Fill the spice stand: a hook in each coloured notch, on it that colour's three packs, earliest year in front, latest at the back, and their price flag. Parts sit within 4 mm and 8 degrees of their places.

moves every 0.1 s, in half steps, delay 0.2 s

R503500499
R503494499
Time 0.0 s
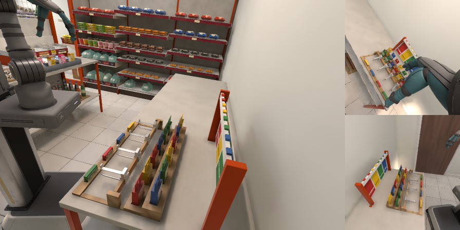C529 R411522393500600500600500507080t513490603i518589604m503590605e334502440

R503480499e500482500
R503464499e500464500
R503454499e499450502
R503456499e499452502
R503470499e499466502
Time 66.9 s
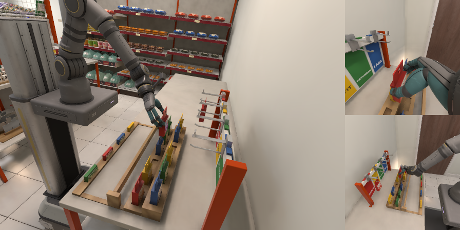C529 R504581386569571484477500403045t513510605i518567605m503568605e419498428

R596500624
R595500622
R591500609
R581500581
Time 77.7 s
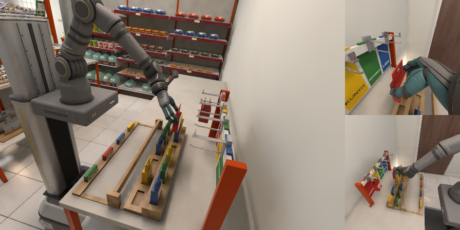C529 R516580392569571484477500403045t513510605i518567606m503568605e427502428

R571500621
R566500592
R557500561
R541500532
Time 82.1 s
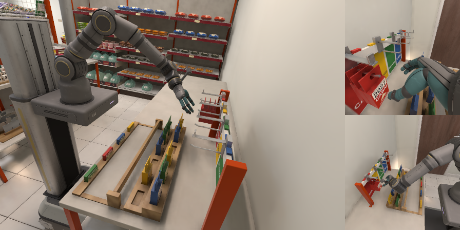C529 R527582408570569484477500403062t513502605i518577606m503576605e434507430

R437552370501500503500
R440550373
R441546380501500503500
R452538402
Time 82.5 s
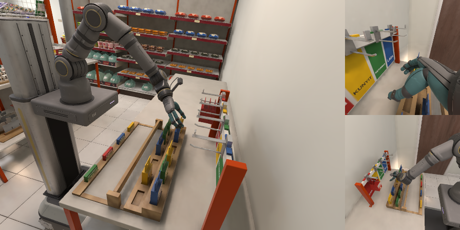C529 R517590388570570484477500403062t513502605i518577606m503576605e432506425

R464530425
R478518454
hold
hold
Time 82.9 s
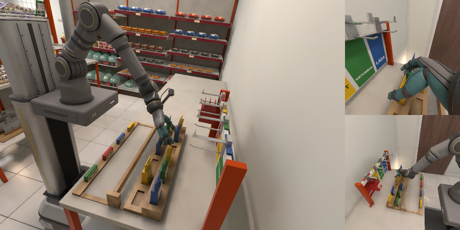C529 R509596373569570484477500403062t513502605i518577606m503576605e431507420

hold
hold
R501518498
R501538498
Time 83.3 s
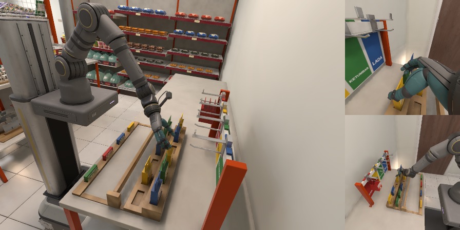C529 R508597372569571484477500403062t513502605i518577606m503576605e431507420

R501562498
R500574500
R500570500
R500558500t500503500i500498500m500497500
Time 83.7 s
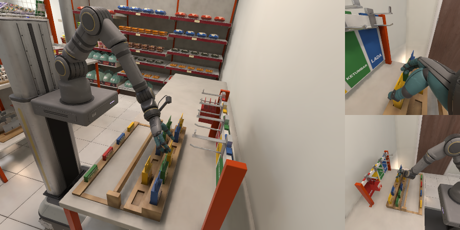C529 R509604371569571484477500403062t513502605i518577606m503576605e435511418

R500538500t500508500i500493500m500495500
R500522500t500510500i500490500
R500510500t500504500i500496500m500495500
Rt500504500i500496500m500495500
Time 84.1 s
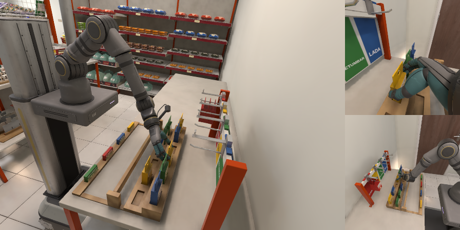C529 R509612372569571484477500403051t513508605i518571606m503572605e439516416

Rt500499500i500500499m501500500
Rt500504500i500497500m500500499
Rt500509499i500495499m500499499
Rt500512499i500493500m500497500
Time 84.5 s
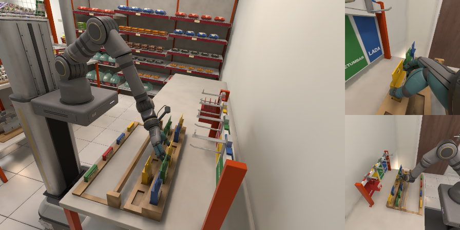C529 R509612372569571484477500403048t513509605i518569605m504570605e439516416

Rt500510499m500497500
Rt500511499i500491500m500495500
hold
Rt501511499
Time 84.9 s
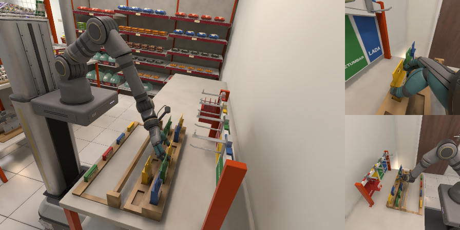C529 R509612372569571484477500403045t513511604i518568605m503569605e439516416

Ri499492499
R500500500
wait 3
R500476500
R500450500
